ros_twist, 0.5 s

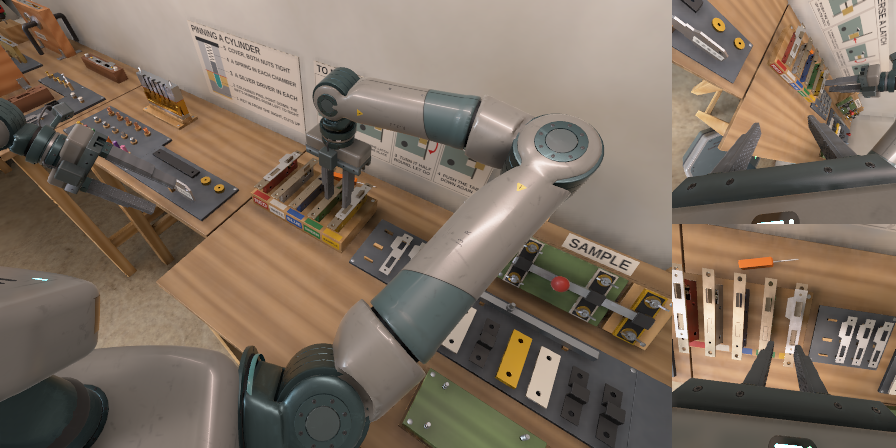R 515 -300 965, 0 1 -100, -64 -76 -1, 37. L 484 69 1043, 1 -70 -71, 0 -71 70, 88. Base. Camera -21 -252 1537, 62 -5 -78, -9 -100 -1

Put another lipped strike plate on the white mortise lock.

right_twist: {linear: {x: -0.152, y: -0.153, z: -0.074}, angular: {x: 0.00, y: 0.00, z: 0.00}}
right_gripper: {position: 0.037}
left_twist: {linear: {x: 0.000, y: -0.001, z: 0.000}, angular: {x: 0.00, y: 0.00, z: 0.00}}
left_gripper: {position: 0.088}
cmd_vel: {linear: {x: 0.000, y: 0.000}, angular: {z: 0.000}}
